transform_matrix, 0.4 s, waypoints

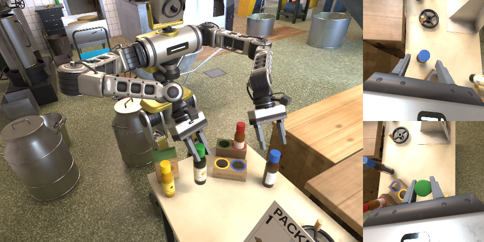R 527 -242 204, 58 2 -82, 4 -100 0, 32. L 629 -18 182, 53 -21 -82, -38 -93 0, 64. Base. Camera 898 -568 696, -66 47 -59, 61 79 -7
right matrix: 0.816 0.039 0.577 0.527 0.032 -0.999 0.022 -0.242 0.577 0.001 -0.817 0.204; gripper: 0.032
left matrix: 0.758 -0.377 0.532 0.629 -0.310 -0.926 -0.214 -0.018 0.573 -0.002 -0.819 0.182; gripper: 0.064
base: 0.000 0.000 0.000

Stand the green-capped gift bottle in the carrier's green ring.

right matrix: 0.761 0.371 0.532 0.436 0.305 -0.928 0.212 -0.124 0.573 0.001 -0.819 0.205; gripper: 0.000
left matrix: 0.758 -0.377 0.532 0.629 -0.310 -0.926 -0.214 -0.018 0.574 -0.003 -0.819 0.182
